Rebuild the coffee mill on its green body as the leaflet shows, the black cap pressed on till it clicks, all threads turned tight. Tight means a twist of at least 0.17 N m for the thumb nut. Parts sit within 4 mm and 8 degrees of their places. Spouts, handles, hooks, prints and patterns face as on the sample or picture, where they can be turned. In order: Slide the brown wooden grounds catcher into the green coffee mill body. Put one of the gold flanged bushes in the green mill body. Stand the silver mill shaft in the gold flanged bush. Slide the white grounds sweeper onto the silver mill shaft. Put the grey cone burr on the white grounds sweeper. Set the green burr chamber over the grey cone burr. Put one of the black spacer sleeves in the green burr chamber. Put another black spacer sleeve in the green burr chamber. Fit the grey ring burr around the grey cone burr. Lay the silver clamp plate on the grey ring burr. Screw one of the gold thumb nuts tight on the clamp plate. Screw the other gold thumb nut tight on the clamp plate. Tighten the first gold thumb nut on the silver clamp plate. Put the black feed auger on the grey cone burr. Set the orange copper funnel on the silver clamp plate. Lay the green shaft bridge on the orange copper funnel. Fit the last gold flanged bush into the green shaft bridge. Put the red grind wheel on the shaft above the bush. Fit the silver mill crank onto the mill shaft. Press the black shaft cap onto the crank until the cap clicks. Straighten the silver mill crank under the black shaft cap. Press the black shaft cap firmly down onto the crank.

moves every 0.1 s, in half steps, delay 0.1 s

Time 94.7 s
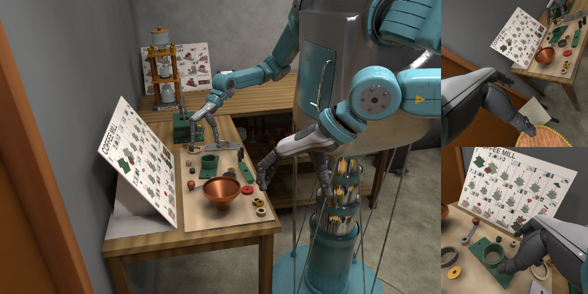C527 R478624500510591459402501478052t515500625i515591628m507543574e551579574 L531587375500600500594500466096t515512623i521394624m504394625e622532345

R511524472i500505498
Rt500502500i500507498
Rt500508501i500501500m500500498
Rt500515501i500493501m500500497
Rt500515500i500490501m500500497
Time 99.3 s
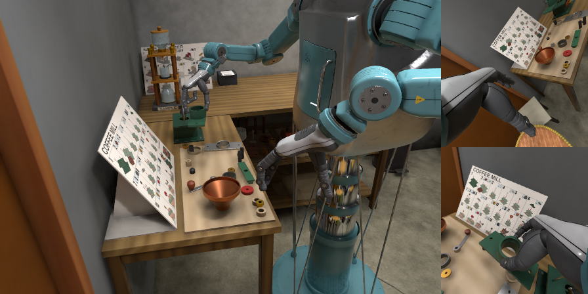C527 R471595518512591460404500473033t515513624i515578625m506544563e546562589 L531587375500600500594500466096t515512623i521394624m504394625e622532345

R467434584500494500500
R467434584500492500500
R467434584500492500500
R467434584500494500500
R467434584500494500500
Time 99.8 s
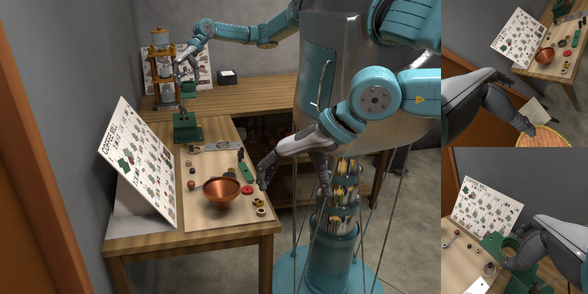C527 R462577541514591460406500466033t514513624i515578625m506544563e543549596 L531587375500600500594500466096t515512623i521394624m504394625e622532345

R467432586500494500500
R467434584500494500500
R466444583502494499500
R472486570502494499500
R480534552500494500500
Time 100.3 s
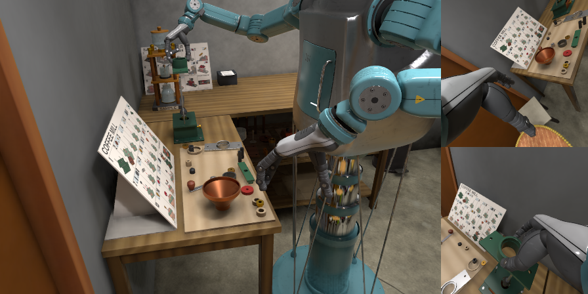C527 R453561564516591461408499461033t514513624i515578625m506544563e534542594 L531587375500600500594500466096t515512623i521394624m504394625e622532345

R489578528
R495602510
R500612500
R500610500
R500594500
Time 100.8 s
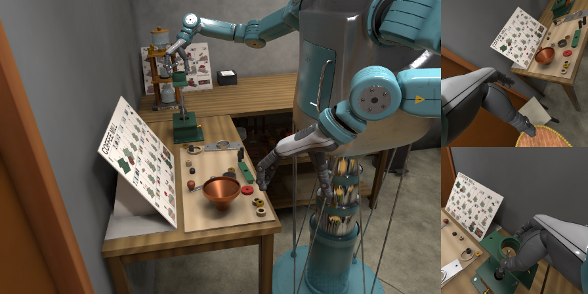C527 R451580571517590461409499459033t514513624i515578625m506544563e533548591 L531587375500600500594500466096t515512623i521394624m504394625e622532345

R500572500
R500538500
hold
hold
hold
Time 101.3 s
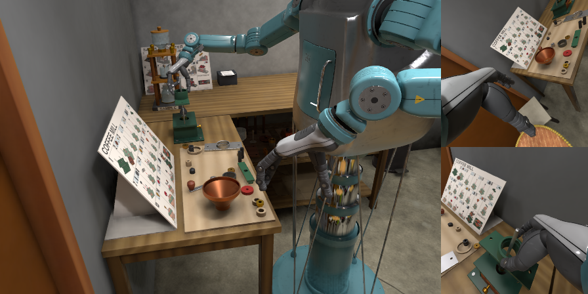C527 R451596571517590461409499459033t514513624i515578625m506544563e533554588 L531587375500600500594500466096t515512623i521394624m504394625e622532345

hold
R502508499501502497500
R504518499503504497500
R504522499
R500518500
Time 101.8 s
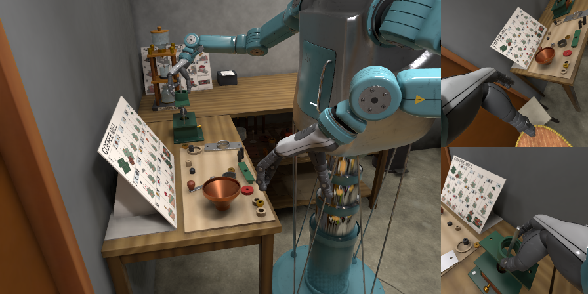C527 R451598571518591462408501460033t514513624i515578625m506544563e533555588 L531587375500600500594500466096t515512623i521394624m504394625e622532345

R500510500
hold
R500498500
hold
hold
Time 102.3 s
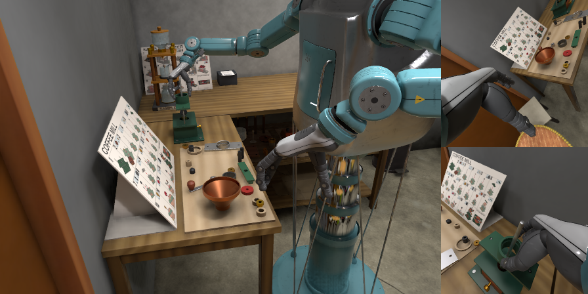C527 R451601571518591462408501460033t514513624i515578625m506544563e533556587 L531587375500600500594500466096t515512623i521394624m504394625e622532345

R500514500
R500526500
R500520500
R500506500
hold
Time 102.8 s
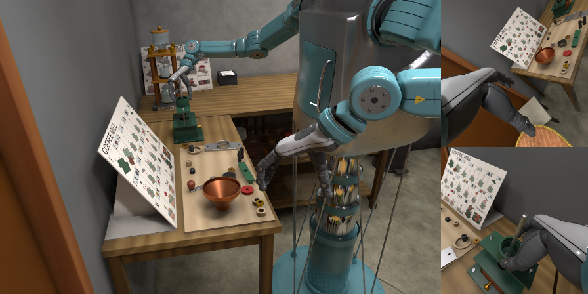C527 R451605571518591462408501460033t514513624i515578625m506544563e533557586 L531587375500600500594500466096t515512623i521394624m504394625e622532345

Rt503519497m500501499
hold
R500508500
R500524500
R500538500
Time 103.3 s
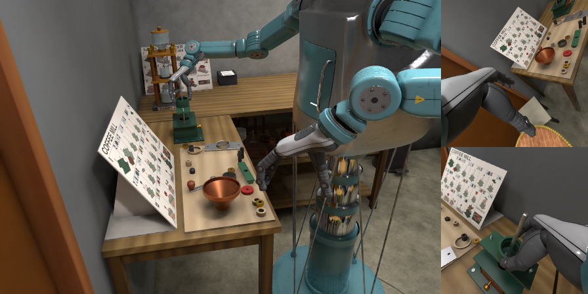C527 R451605571518591462408501460033t515513624i515578625m506545563e533557586 L531587375500600500594500466096t515512623i521394624m504394625e622532345

R500546500
R500544500
R501538502
R500526500
R500512500
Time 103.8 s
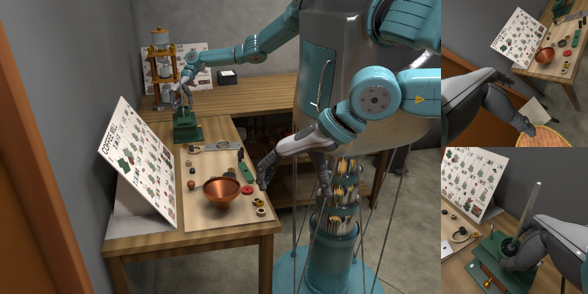C527 R451616570518591462408501460033t515513624i515578625m506545563e530560581 L531587375500600500594500466096t515512623i521394624m504394625e622532345

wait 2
Rt501514499i502485498
R500500500t500505500i500495500
Rt500499500i500501500
Rt500499500
Rt500499500i500502500
Rt500498500i500502500
R500498500t500495500i500506500m500499502
Rt500493500i500508500m500499505
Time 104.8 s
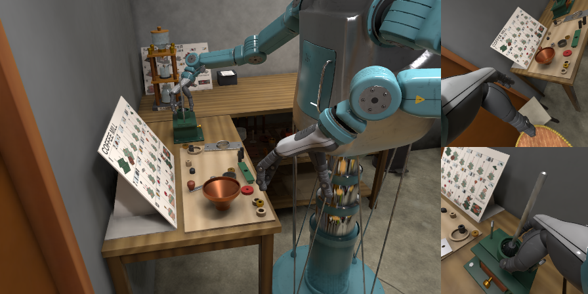C527 R451618570518591462408501460038t515510624i515581626m506545563e530561581 L531587375500600500594500466096t515512623i521394624m504394625e622532345

R500492500t500496500i500506500m500499506
R500488500m500500506
R500490500m500500506
Rm500500505
hold
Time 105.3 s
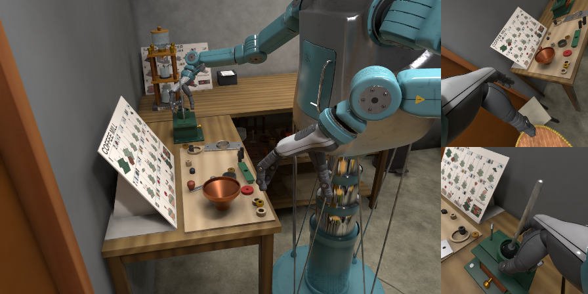C527 R451616570518591462408501460046t515505624i515588626m506544570e531560582 L531587375500600500594500466096t515512623i521394624m504394625e622532345

Rm500500502
hold
R501484502t500505500i500495500
R500456500t500511500i500490500
R500426500t500511500i500489500
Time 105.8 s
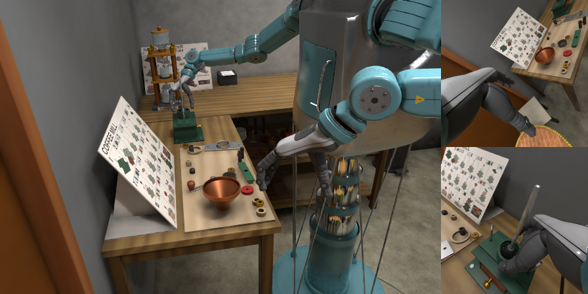C527 R451613571518591462408501460043t515507624i515586626m506544574e531560582 L531587375500600500594500466096t515512623i521394624m504394625e622532345

R502404499t500511500i500489500
R500390500t500501500i500498500e510458535
R499386498t500506499i500493499m500500498
R510402488t500501500i500498500m500500501
R531432469501500502500t500503500m500500501
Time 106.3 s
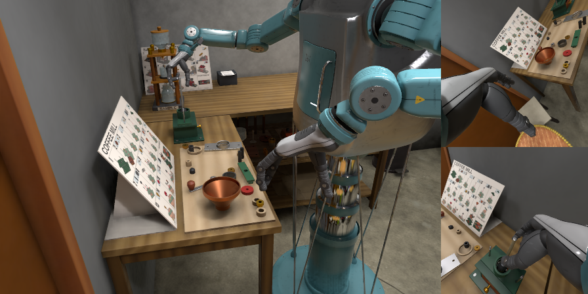C527 R451587570517591462408501460025t515518624i515573625m506544573e534551590 L531587375500600500594500466096t515512623i521394624m504394625e622532345

R552476449503500503500t500503500i500495500m500500501
R564520436505498502500t500501500i499500500
R568546429505498502500t500501500i500501500
R571554425506498504500
R573554427506498504500
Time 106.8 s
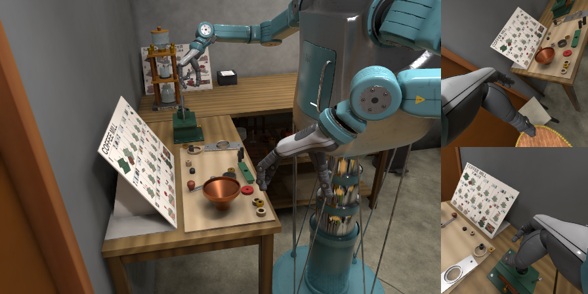C527 R466588555515593467408501460022t515521624i515572626m507544574e548548598 L531587375500600500594500466096t515512623i521394624m504394625e622532345

R572554429507498502500
R571554427507498502500
R570554428505498502500
R571556427506498504500
R572556429506500504500
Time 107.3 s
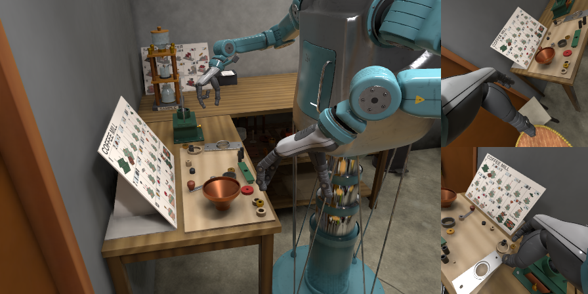C527 R485602536513595473409501459023t515521624i515573626m506544574e560551600 L531587375500600500594500466096t515512623i521394624m504394625e622532345

R572554429508500504500
R570554430507498502500
R568556429506498504500
R565560432506498504500
R553564447505498502500
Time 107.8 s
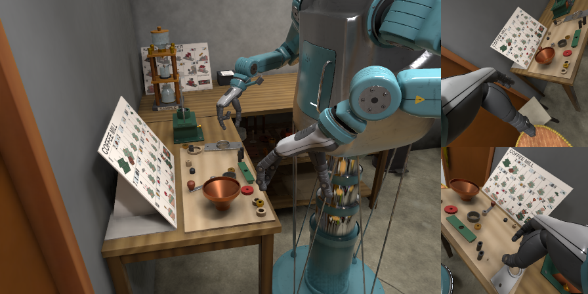C527 R503617517510597479409500458023t515521624i515573626m506544574e570566592 L531587375500600500594500466096t515512623i521394624m504394625e622532345

R533566469504500501500
R516552486
R506526494
R502506499
hold
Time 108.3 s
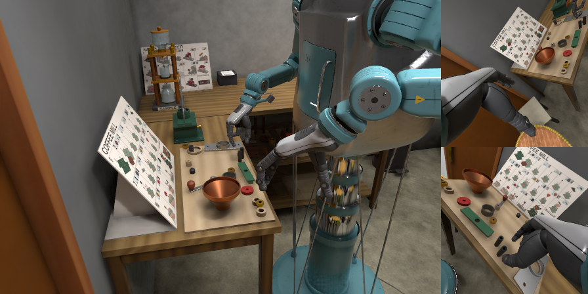C527 R510629511509598481409500458023t515521624i515573626m506544574e578575583 L531587375500600500594500466096t515512623i521394624m504394625e622532345

hold
hold
hold
R503510490t500505500i500495500
R507520483501498502500
R505526485i500494500
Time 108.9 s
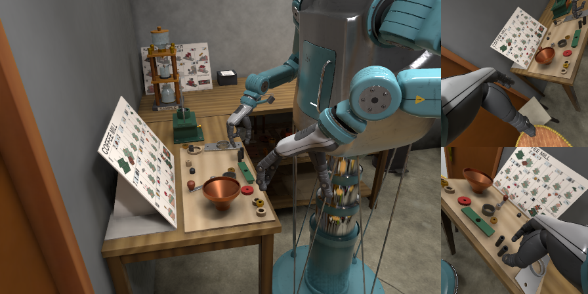C527 R510630510509598481409501458020t515523624i515571626m507544574e578576582 L531587375500600500594500466096t515512623i521394624m504394625e622532345

R502526495t500504500i500494500
R500516500t500504500i500494500
Ri500494500
Rt499504500i500494500
Rt499504500i500494500
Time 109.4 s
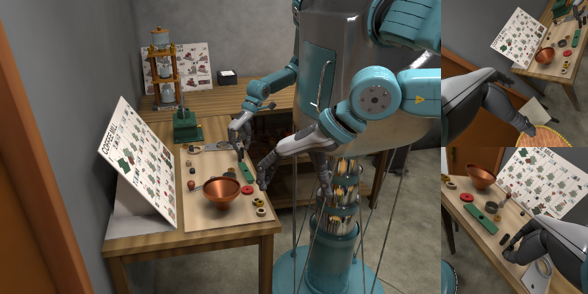C527 R511635509509598482410500457010t516529624i515562626m507544574e579578580 L531587375500600500594500466096t515512623i521394624m504394625e622532345

Rt500504500i501494500
Rt500504500i501494500
Rt500505500i501493500
Rt500503499i500495498
R500502500t501507498i501492497m500500497
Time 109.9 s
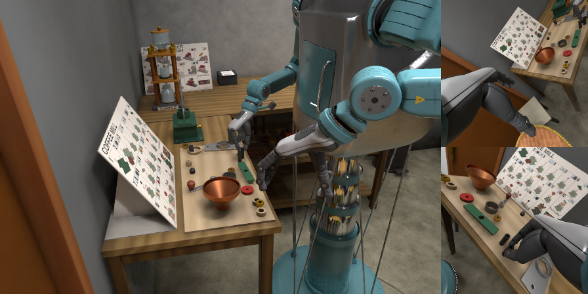C527 R511634509508598482410500457003t515532625i516557627m506544574e579578580 L531587375500600500594500466096t515512623i521394624m504394625e622532345

Rt501508497i501492496
Rt501511497i501491497m500500497
R491490505m500500497
R478470516500502500500t501509498m500500497
R458454532
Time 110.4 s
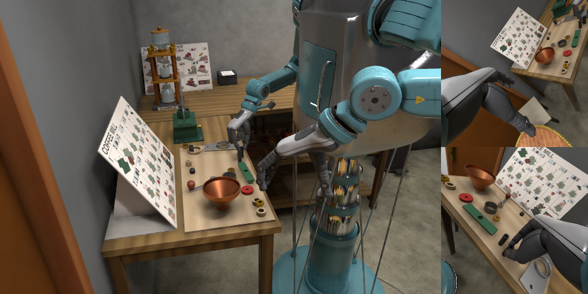C527 R509633510509598482410500457002t515533624i516556626m507544570e579577580 L531587375500600500594500466096t515512623i521394624m504394625e622532345

R441448547500502500500i502490497m500500497
R429448558500504500500
R424448561
R423450562500504500500m500500497
R421450563
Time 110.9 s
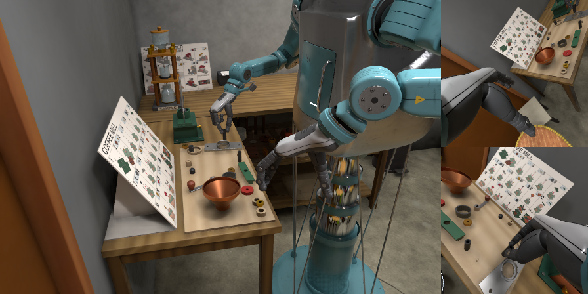C527 R493620523508598481409500460002t515532625i517556626m507544567e567569589 L531587375500600500594500466096t515512623i521394624m504394625e622532345

R423452562500504500500
R423450562m500501498
R423452562500504500500
R423452562
R422452560501504502500
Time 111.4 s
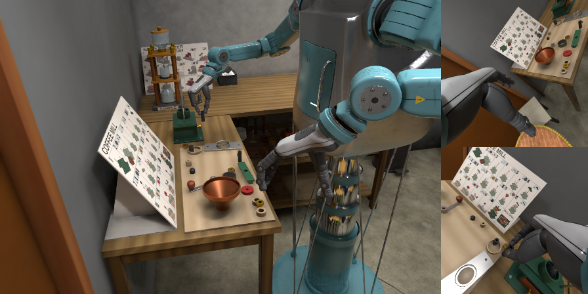C527 R472607540508598481407500463003t515532625i517556626m507545563e554558595 L531587375500600500594500466096t515512623i521394624m504394625e622532345

R422452560501504502500
R431458555
R442466546500502500500
R460480531
R481492513
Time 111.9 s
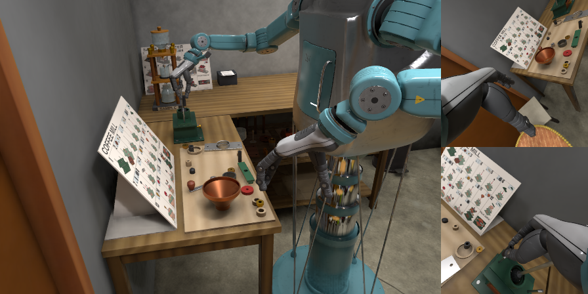C527 R454596554507598481406500465003t515532625i517556626m507545563e542554593 L531587375500600500594500466096t515512623i521394624m504394625e622532345

R497498503503502501500
hold
hold
R500512500498500501500t502510498i501491497
R503522501
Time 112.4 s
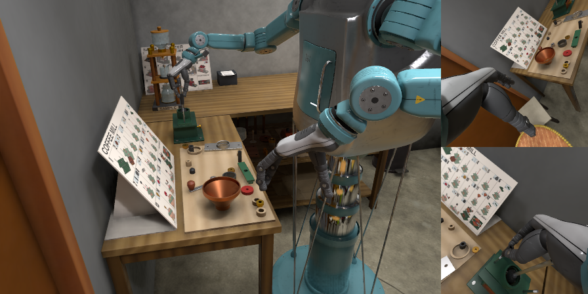C527 R453595555506598481406499466003t515532625i517556626m507545563e541554592 L531587375500600500594500466096t515512623i521394624m504394625e622532345

R503524501
R501520502
R500512500
hold
hold
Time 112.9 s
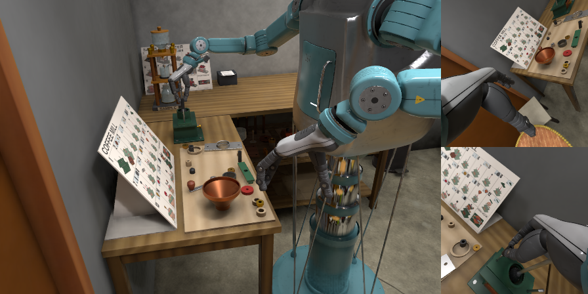C527 R453600555506598481406499465003t515533625i516556626m507545563e542556592 L531587375500600500594500466096t515512623i521394624m504394625e622532345

R500520500
R500540500
R500552500
R500554500
R502550499
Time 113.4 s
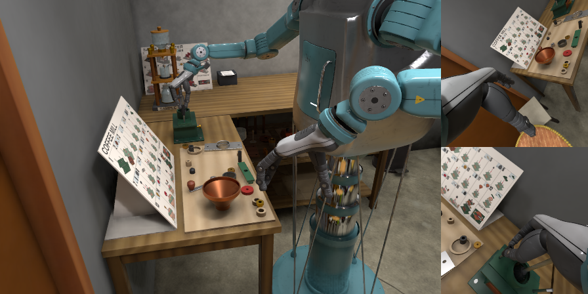C527 R453608555506598481406499465003t515533625i516556626m507545563e542559590 L531587375500600500594500466096t515512623i521394624m504394625e622532345

R500540500
R500522500
hold
hold
Rt501507498i501493498
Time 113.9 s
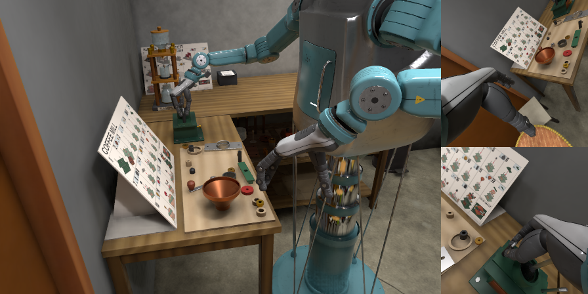C527 R453615555506598481406499465003t516533625i516556626m507545563e542562588 L531587375500600500594500466096t515512623i521394624m504394625e622532345

R500498500t500502499i500498499
Rt500499500i500501500
Rt500499500i500501500
Rt500498500i500502500
Rt500498500i500502500
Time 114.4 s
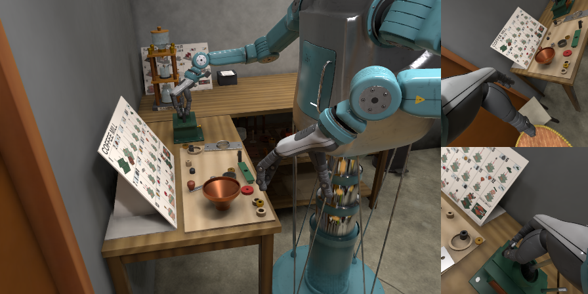C527 R453615555506598481406499465005t515531625i516558626m507545563e542562588 L531587375500600500594500466096t515512623i521394624m504394625e622532345

Rt500495500i499507500m500500502
R500498500t500491499i499512499m500501504
R500492500t500489499i499514499m500500505
R501486497t500493499m500498507
R514482484500494500500t500498500i500505500
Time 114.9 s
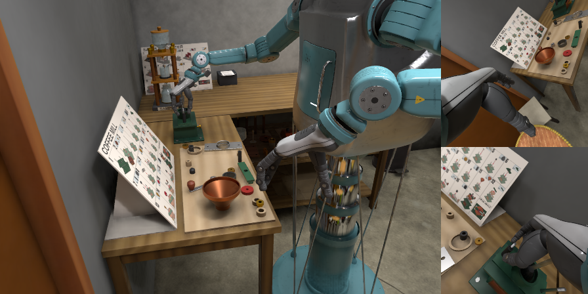C527 R453614555506598481406499465021t515521624i515570625m507545567e542562588 L531587375500600500594500466096t515512623i521394624m504394625e622532345

R531486469503488501500m500499505
R551498452505482502500m500500503
R564514436506476504500
R570522430506474504500
R573524427507474502500
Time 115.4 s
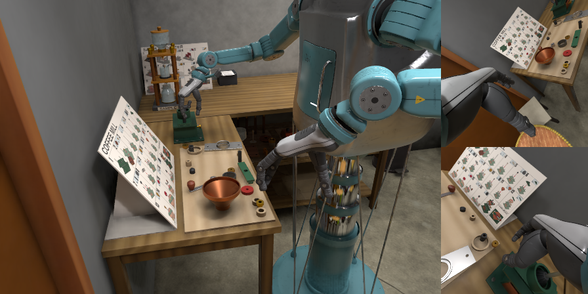C527 R465613544506599486412498452023t515521624i515573625m507544573e547561591 L531587375500600500594500466096t515512623i521394624m504394625e622532345

R573524427507474502500
R571526427506472504500
R572526429504472505500e522522490
R572524429504474505500e522526485
R574524428506474504500
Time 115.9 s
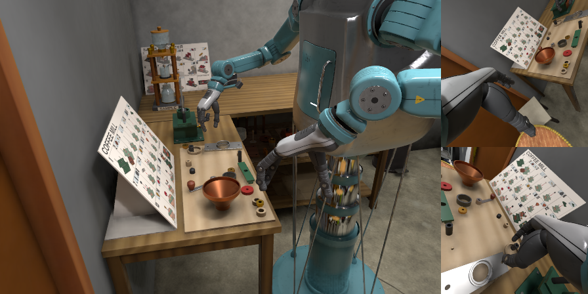C527 R484620525505600493427499432022t515521624i515573625m507544574e553564591 L531587375500600500594500466096t515512623i521394624m504394625e622532345

R574524428506472504500
R572524429504472505500
R569526432504474505500
R560524442504480505500
R544518456503484503500
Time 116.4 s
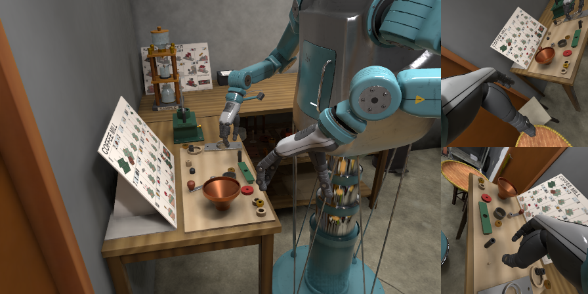C527 R503627506501600499445499416022t515521624i515573625m507544574e558572585 L531587375500600500594500466096t515512623i521394624m504394625e622532345

R523512477
hold
hold
hold
hold
R506512498500498500500t500503500i500497500
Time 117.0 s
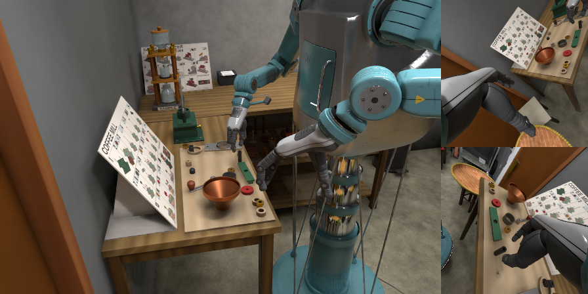C527 R507629502500600500450500414022t515521624i515573625m507544574e560575582 L531587375500600500594500466096t515512623i521394624m504394625e622532345

R511524496t500505500i500495500
R510528498i500495500
R504524501t500504500i500495500
R502516499t500504500i500495500
Rt500504500i500495500
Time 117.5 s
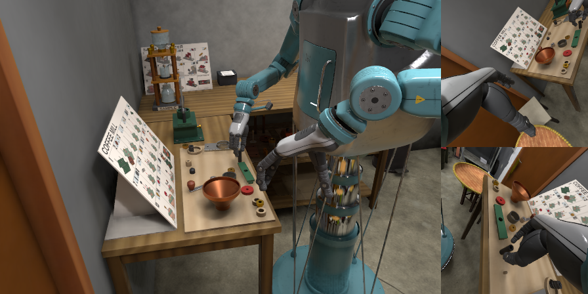C527 R509634502500600500450500413014t515526624i515567625m507544574e561576581 L531587375500600500594500466096t515512623i521394624m504394625e622532345

Rt500504500i500495500
Rt500504500i500495500
Rt499504500i500495500
Rt500504500i501494500
Rt500504500i501494500
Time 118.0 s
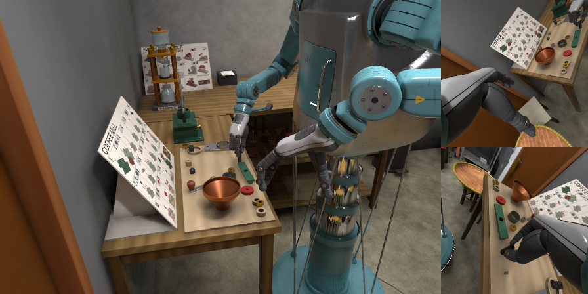C527 R509635502500600500450500413005t515532624i516560626m507544574e561577581 L531587375500600500594500466096t515512623i521394624m504394625e622532345

Rt500502500
Rt500504499i500496499
Rt501508497i501493497m500500497
Rt501509497i501493497
R495486504t501510497i502491497m500500497
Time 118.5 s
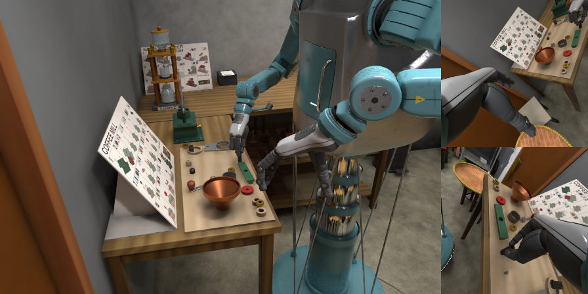C527 R509635502500600500450500413002t515533624i516557626m507544572e561577581 L531587375500600500594500466096t515512623i521394624m504394625e622532345

R487460511500504500500m500500497
R472440523500510500500m500500497
R453428540500514500500m500500497
R440426552500518500500
R432428559500522500500m500500497
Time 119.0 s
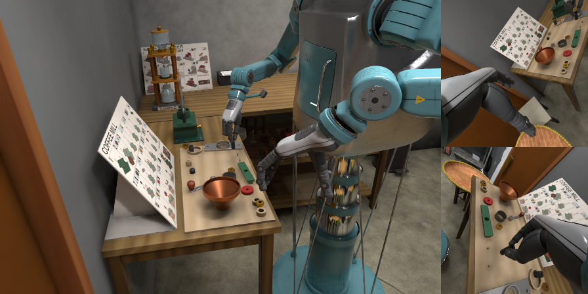C527 R501621508500600500444500417002t515534624i517557626m507544568e558572585 L531587375500600500594500466096t515512623i521394624m504394625e622532345

R430434559500522500500e477466523
R428436560500522500500
R429436562500522500500t501509498m500500497
R430436566500522500500
R434436569501524502500
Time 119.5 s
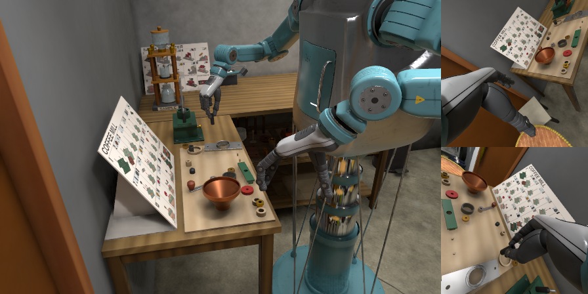C527 R483603524500600499428500430002t515534624i517557626m507544564e551562592 L531587375500600500594500466096t515512623i521394624m504394625e622532345

R439434571501524502500m500501499
R442434574500522500500
R444436576500522500500
R450436578500524500500
R455436580500524500500
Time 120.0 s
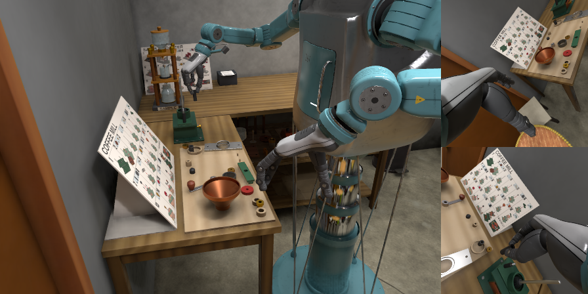C527 R467586544500600499415499447002t515534624i517557626m507545563e547551596 L531587375500600500594500466096t515512623i521394624m504394625e622532345

R458436583501522502500
R460436585503522501500
R461436586502522499500
R462438588500524500500
R463452592501524502500
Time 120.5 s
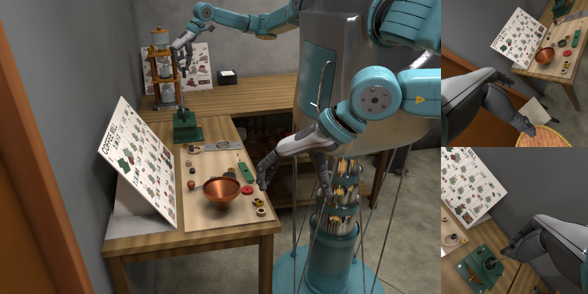C527 R456569566500600499406499466002t515534624i517557626m507545563e544542599 L531587375500600500594500466096t515512623i521394624m504394625e622532345

R462472595501524502500
R469514577500520500500
R480568545502512499500
R492604518
R498614505
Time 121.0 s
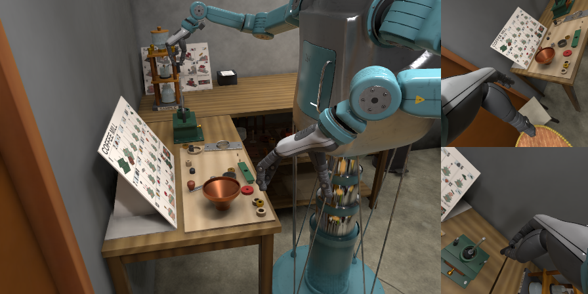C527 R449573585499600499402499482002t515534624i517557626m507545563e541541598 L531587375500600500594500466096t515512623i521394624m504394625e622532345

R501606502
R500588500
R500558500500502500500
R501526497
hold
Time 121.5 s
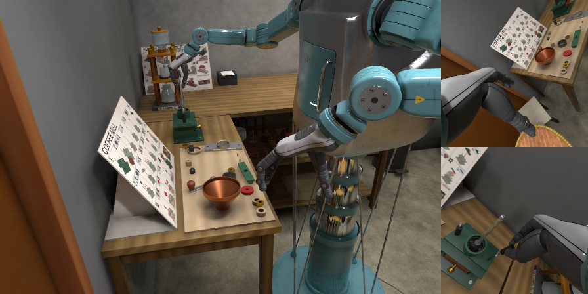C527 R448595585499600500402499482002t515534624i517557626m507545563e544550596 L531587375500600500594500466096t515512623i521394624m504394625e622532345

R500500500t502509498
hold
R500502500
R500510500501500504500
R503520501
